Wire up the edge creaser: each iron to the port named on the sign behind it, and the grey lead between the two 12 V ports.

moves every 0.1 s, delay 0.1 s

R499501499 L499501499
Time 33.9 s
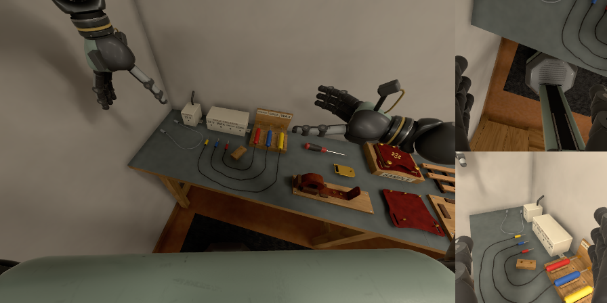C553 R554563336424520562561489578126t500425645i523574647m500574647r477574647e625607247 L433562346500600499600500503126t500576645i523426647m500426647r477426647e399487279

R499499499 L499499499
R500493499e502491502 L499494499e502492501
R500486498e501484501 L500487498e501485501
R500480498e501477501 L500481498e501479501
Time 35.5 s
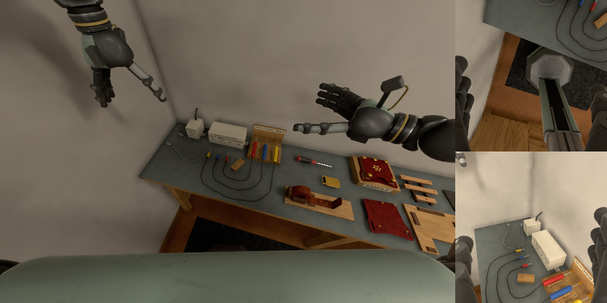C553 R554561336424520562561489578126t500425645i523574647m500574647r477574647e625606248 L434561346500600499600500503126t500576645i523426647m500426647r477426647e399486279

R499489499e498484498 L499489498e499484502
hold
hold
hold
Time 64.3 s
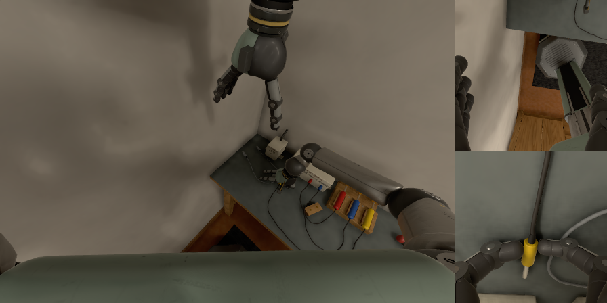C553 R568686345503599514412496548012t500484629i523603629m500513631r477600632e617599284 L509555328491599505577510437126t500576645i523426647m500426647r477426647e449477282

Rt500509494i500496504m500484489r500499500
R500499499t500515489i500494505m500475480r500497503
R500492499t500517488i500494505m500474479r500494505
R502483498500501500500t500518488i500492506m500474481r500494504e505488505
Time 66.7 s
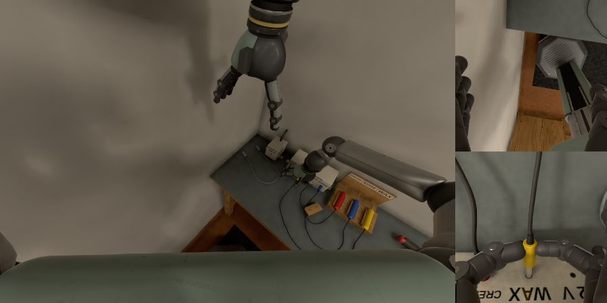C553 R589679348505599514419496559006t500486628i523578645m500510629r477577645e627585282 L509555328491599505577510437126t500576645i523426647m500426647r477426647e449477282

R509500509
R510501510
R511500512
R513500514m500473480
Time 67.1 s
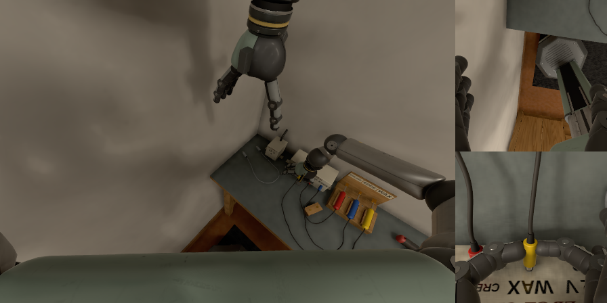C553 R592679351504599514419496558006t500486627i523578645m500511629r477577645e627585283 L509555328491599505577510437126t500576645i523426647m500426647r477426647e450477283

R509501509
hold
hold
hold
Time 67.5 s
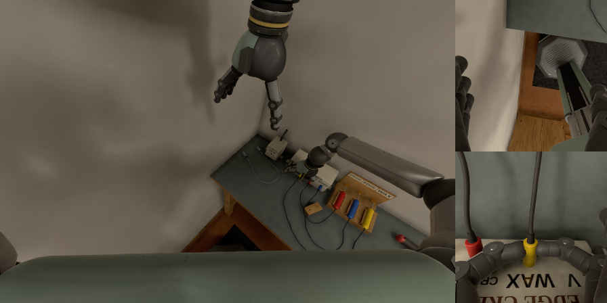C553 R594679353504599514419496558006t500486627i523578645m500511629r477578645e627585285 L509555329491599505577510437126t500576645i523426647m500426647r477426647e450477283

R502500501
R498500496
R497501496
R498501496500500500500
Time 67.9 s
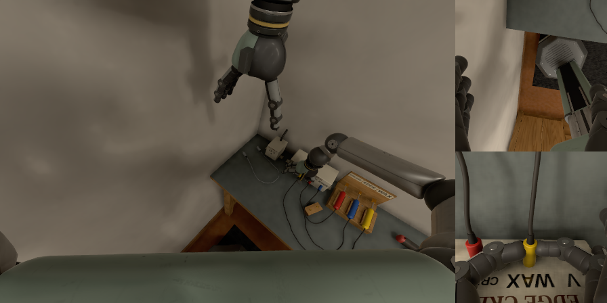C553 R593679352505599515419495559006t500486628i523578645m500510629r477578645e627585283 L509555329491599505577510437126t500576645i523426647m500426647r477426647e450477283

hold
hold
R498500497t500513492m500479486
Rt500505497m500492496
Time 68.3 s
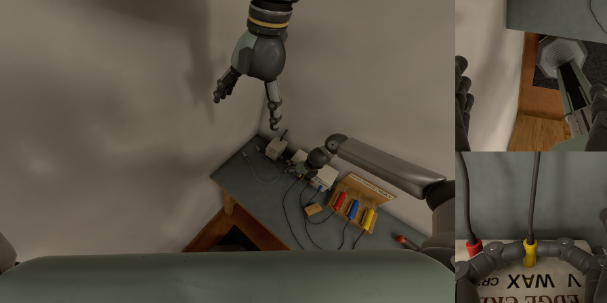C553 R592679351505599515419495559006t500486628i523578645m500510629r477578645e626584282 L509555328491599505577510437126t500576645i523426647m500426647r477426647e449477282

R498499497t500500499m500499500
R497498497t500499500m500499500
R492491497m500500499
R484483498500499500500t500499499m500500499
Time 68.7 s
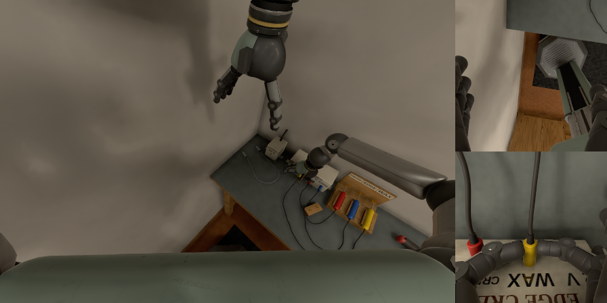C553 R592678351505599515419495559009t500485628i523578645m500512630r477578645e626584282 L509555328491599505577510437126t500576645i523426647m500426647r477426647e449477282

R472477504502494500500t500498499m500502499
R462475511504488499500t500495500i500508496m500507501r500508496
R456477517507479498500t500496501i500514492r500514492
R454481520509473498500i500514492r500514492
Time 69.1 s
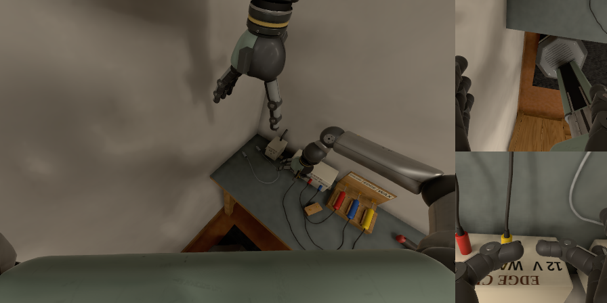C553 R582669353504598518414494551013t500483628i523579644m500513629r477578645e624584287 L509555328491599505577510437126t500576645i523426647m500426647r477426647e449477282

R453485521510471497500t500498501i500513491m500503501r500513491
R452489523512470495500i500510493r500512492
R452493524512470494500i500508494r500510493
R453496524512471493500r500507494e483503518
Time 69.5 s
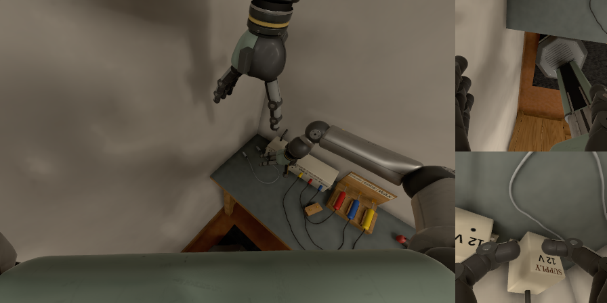C553 R559662364498594535400496504021t500480629i523596634m500518631r477597633e617586295 L509555328491599505577510437126t500576645i523426647m500426647r477426647e449477282

R453500525513472491500i500504497r500503497
R453503525514472490500i500503498
R454508524514473490500i500503498
R459511523513475490500r500502498
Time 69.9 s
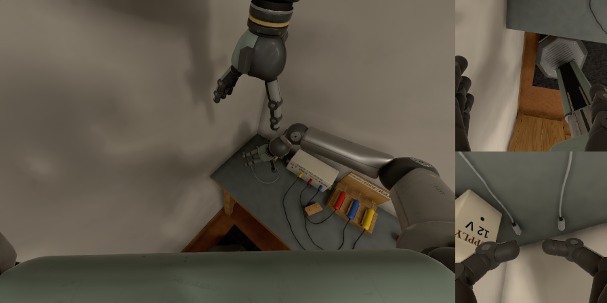C553 R539662376492586550408512463022t500479629i523602630m500519631r477599633e608589302 L509555328491599505577510437126t500576645i523426647m500426647r477426647e450477282

R469514517511480491500
R480514511509486493500
R491509504505493496500r500503498
Rr500505495
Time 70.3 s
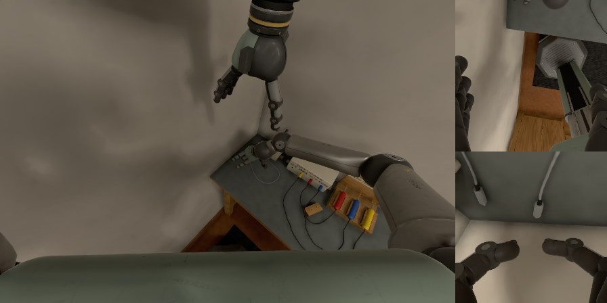C553 R527666383488580559422528445022t500479629i523603629m500519631r477598634e603591305 L509555328491599505577510437126t500576645i523426647m500426647r477426647e450477282

R500501498r500504496
Rr500503497
hold
hold
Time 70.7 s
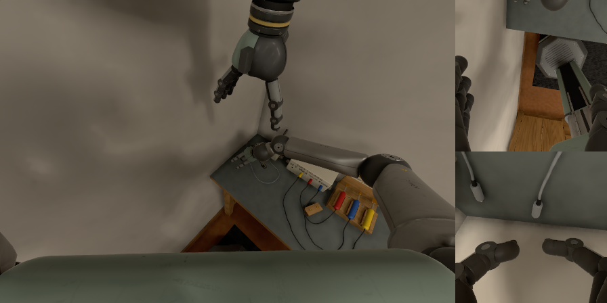C553 R527667383487579560423530444022t500479629i523603629m500519631r477601630e602591305 L509555328491599505577510437126t500576645i523426647m500426647r477426647e450477282

R498505504494500500500
R496509508488500500500
R495513512482499500500
R495517513477499500500
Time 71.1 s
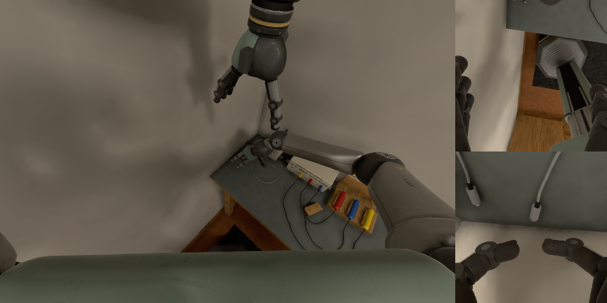C553 R526669385487584553423525441022t500479629i523603629m500519631r477602629e598591308 L509555328491599505577510437126t500576645i523426647m500426647r477426647e449477282

R496516510477500499500e453489527
R497515506480500499500e451485526
R499515506482500499500
R499518505486500499500
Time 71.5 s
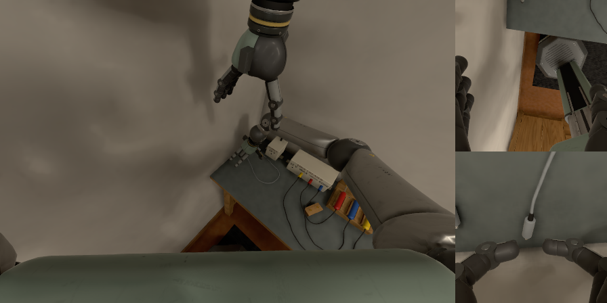C553 R525676388487596523424505436022t500479629i523603629m500519631r477602629e580587317 L509555328491599505577510437126t500576645i523426647m500426647r477426647e450477281

R499522503491500499500
R501519501
R501513500
R502507499
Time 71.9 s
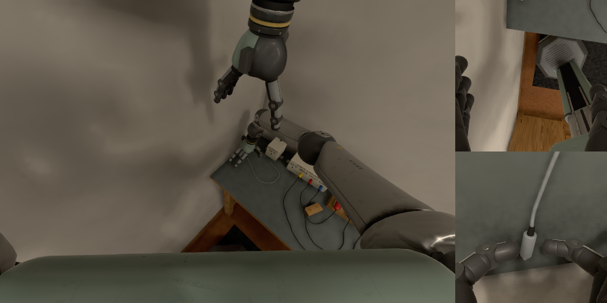C553 R524685390487599508424495435022t500479629i523603629m500519631r477602629e561586321 L509555328491599505577510437126t500576645i523426647m500426647r477426647e450477281

hold
hold
R500501498
hold
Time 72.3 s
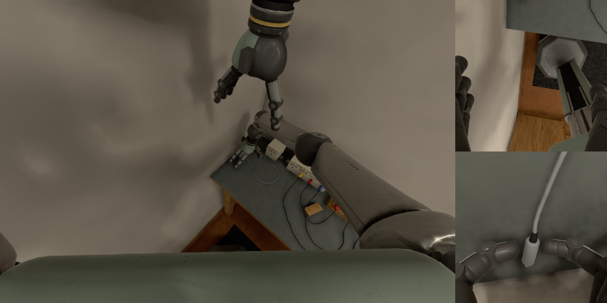C553 R524686390487599508424496435022t500479629i523603629m500519631r477602629e559587321 L509555328491599505577510437126t500576645i523426647m500426647r477426647e450477282

Rt500502500m500498500
R499501498t500505500m500495500
R498501497
Rm500495500
Rt500503500m500495500
